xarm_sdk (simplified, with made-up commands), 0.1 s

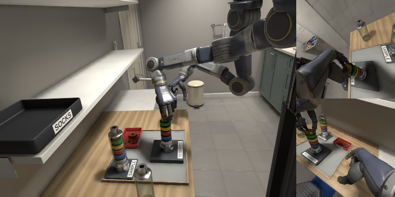R 379 -266 179, -8 42 -91, 98 20 0, 45, tips 15 6 125, 15 87 125, 6 44 74, -10 40 66, -21 39 59. L 430 -24 205, 0 -1 -100, 45 -89 1, 22, tips 15 -28 124, 24 -64 125, 5 -66 124, -10 -40 62, -21 -39 56. Base. Camera 346 735 632, 18 -90 -40, -98 -15 -10
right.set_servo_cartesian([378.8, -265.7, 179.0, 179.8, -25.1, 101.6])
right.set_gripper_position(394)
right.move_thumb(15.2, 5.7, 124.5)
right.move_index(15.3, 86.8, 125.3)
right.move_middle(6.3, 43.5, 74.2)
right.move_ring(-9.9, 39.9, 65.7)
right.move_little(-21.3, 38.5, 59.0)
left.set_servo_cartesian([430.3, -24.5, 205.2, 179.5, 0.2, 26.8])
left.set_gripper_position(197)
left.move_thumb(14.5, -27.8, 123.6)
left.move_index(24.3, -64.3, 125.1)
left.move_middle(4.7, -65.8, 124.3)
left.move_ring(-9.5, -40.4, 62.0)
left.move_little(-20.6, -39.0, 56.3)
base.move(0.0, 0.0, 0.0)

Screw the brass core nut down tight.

right.set_servo_cartesian([378.1, -265.9, 179.5, 179.8, -25.1, 101.6])
right.set_gripper_position(391)
right.move_thumb(15.7, 5.3, 124.5)
right.move_index(15.3, 87.0, 125.3)
right.move_middle(6.3, 43.6, 73.8)
right.move_ring(-9.9, 39.8, 65.7)
right.move_little(-20.8, 38.6, 58.9)
left.set_servo_cartesian([429.1, -24.1, 204.8, 179.5, -0.3, -0.5])
left.set_gripper_position(64)
left.move_thumb(19.1, -62.3, 109.1)
left.move_index(21.1, -45.6, 118.1)
left.move_middle(5.7, -49.3, 117.8)
left.move_ring(-9.5, -40.4, 59.3)
left.move_little(-20.1, -39.9, 54.4)
base.move(-0.2, 0.0, 0.0)
